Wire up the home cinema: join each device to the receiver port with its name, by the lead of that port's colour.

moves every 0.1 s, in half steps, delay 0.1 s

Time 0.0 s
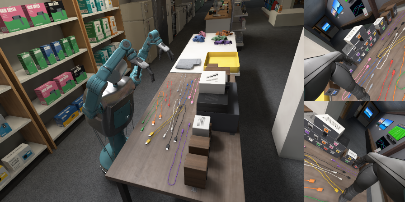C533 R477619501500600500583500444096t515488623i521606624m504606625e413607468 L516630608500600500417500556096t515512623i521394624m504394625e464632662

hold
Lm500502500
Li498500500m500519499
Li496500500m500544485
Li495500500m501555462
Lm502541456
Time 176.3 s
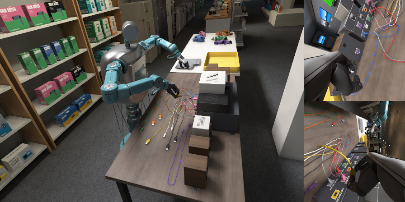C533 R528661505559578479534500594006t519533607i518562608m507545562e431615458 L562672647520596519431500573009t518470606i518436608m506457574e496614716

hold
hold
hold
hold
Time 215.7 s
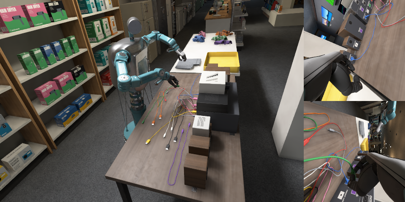C533 R534675567559578478534500594001t519535607i519557609m507544563e440630515 L565672702520596519432500573009t518470606i518436608m507457574e500614770

B513489500
B524480500
B531474500
B531474500
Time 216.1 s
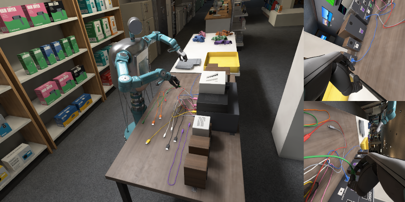C533 R538675562559578478534500594001t519535607i519557609m507544563e444630509 L568672696521596518432501573009t518470606i518436608m507457574e503613764

B522481500
B509492500
hold
hold
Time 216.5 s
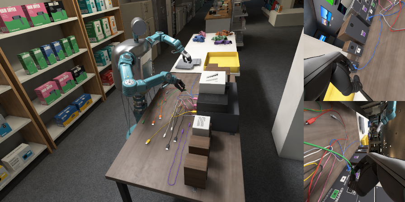C533 R545675549559578479534500594001t519535607i519557609m507544563e450630498 L575672684520596519432500573009t518470606i518436608m507457574e510614753

Rt502526479i507473476m500501499
hold
hold
hold
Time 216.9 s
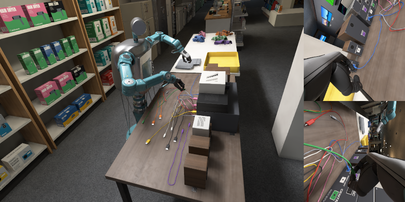C533 R544675550559578479534500594001t518535607i518557609m507545563e450630499 L575672685520596519432500573009t518470606i518436608m507457574e509614753

hold
hold
R514520495
R527540492
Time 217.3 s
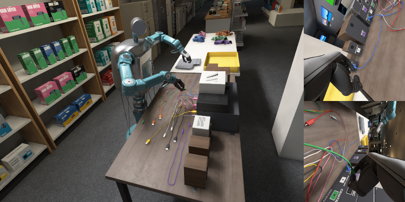C533 R544675550559578478534500594001t518535607i518557609m507545562e450630499 L575672685520596519432500573009t518470606i518436608m507457574e509614753

R539560487
R547568484
R541562487
R529544490
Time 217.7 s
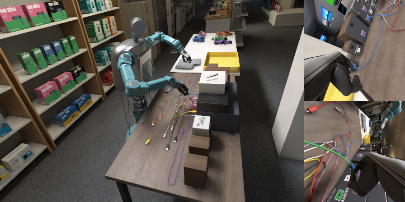C533 R552687548559578479534500594001t518535607i518557609m507545562e456636501 L575672685520596519432500573009t518470606i518436608m507457574e509614753

R516522495
hold
R500500500
hold
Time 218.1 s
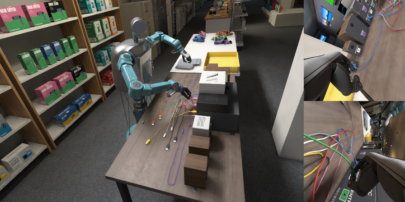C533 R556693547559578479534500594001t518535607i518557609m507545562e459638503 L575672685520596519432500573009t518470606i518436608m507457574e509614753

hold
R500500500
hold
R500500502
hold
R500500502
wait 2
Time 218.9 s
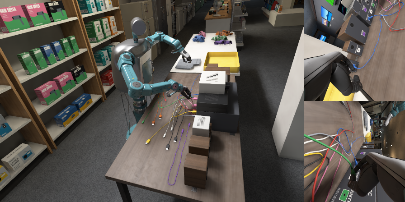C533 R556693547559578478534500594001t518535607i518557609m507545562e459638503 L575672685520596519432500573009t518470606i518436608m507457574e509614753

R507506489500498500500
R516514477500496500500
R521518468500494500500
R523520466500494500500
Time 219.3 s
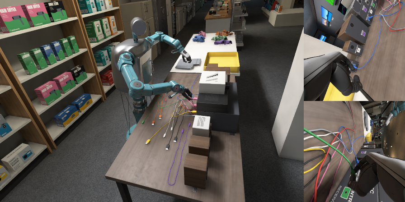C533 R558695544559578480532500595001t518535607i518557609m507545562e460638503 L575672685520596519432500573009t518470606i518436608m507457574e509614753

R523524468502494500500
R522526474502494500500
R517526483500496500500
R513524491
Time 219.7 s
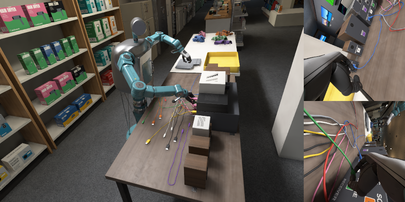C533 R563700538560578483528499596001t518535607i518557609m507545562e463641506 L575672685520596519432500573009t518470606i518436608m507457574e509614753

R513514493
R514508495
R514502495
R512500497
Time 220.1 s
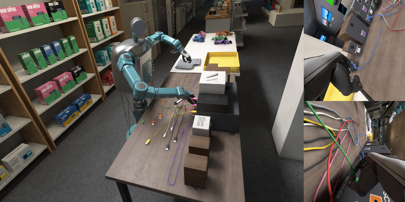C533 R566703536560578483528499596001t518535607i518557609m507545562e466643508 L575672685520596519432500573009t518470606i518436608m507457574e509614753

R510498497
R510500495t501526480
hold
R506498498500500500500
